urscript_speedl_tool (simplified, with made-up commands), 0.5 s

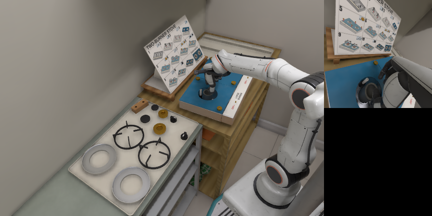R 186 847 972, 1 100 0, -6 0 100, 20, tips 24 37 155, 24 96 156, 9 61 105, -14 58 94, -31 55 84. Base. Camera 942, -6 71 70, 100 8 0

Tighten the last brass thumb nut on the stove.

speedl(in_tool([-0.014, -0.049, 0.001, -0.01, -0.01, -0.77]), a=5)
rq_move(218)
set_thumb([0.000, 0.000, 0.000])
set_index([0.000, 0.000, 0.000])
set_middle([0.000, 0.000, 0.000])
set_ring([0.000, 0.000, 0.000])
set_little([0.000, 0.000, 0.000])
set_base([0.000, 0.000, 0.000])
